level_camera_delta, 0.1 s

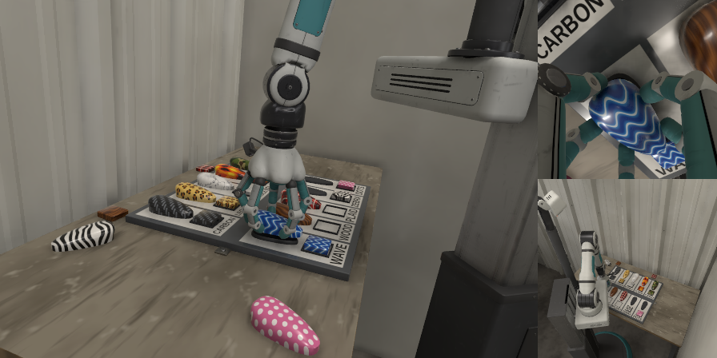R 31 282 616, 0 100 0, 94 0 -34, 69, tips 0 -43 146, 31 -10 143, 26 33 146, -26 34 146, -31 -10 144. Base. Camera 330, 3 31 95, 100 -9 0

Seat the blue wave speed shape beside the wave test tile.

R499505500500500500485t500510497i496499499m488493496r513494497l503499499 B500500500
